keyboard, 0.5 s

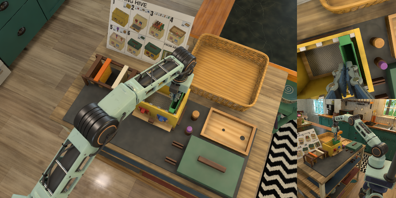R 110 958 456, 0 100 0, 90 0 -43, 2. Base. Camera 1131, 0 91 42, 100 0 0

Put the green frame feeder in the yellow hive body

> f12 x2
